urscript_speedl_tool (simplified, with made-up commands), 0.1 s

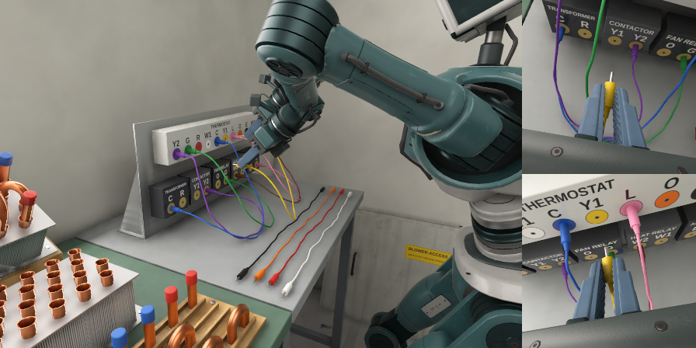R -28 174 954, -62 72 32, 46 0 89, 10. L -36 214 784, -63 71 30, 44 1 90, 11. Base. Camera 1253, 1 30 96, 100 -2 0

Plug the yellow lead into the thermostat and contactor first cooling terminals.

right: speedl(in_tool([0.022, -0.004, 0.048, 0.00, 0.00, 0.00]), a=5)
right: rq_move(255)
left: speedl(in_tool([-0.002, 0.005, 0.190, 0.00, 0.00, 0.00]), a=5)
left: rq_move(254)
set_base([0.000, 0.000, 0.00])
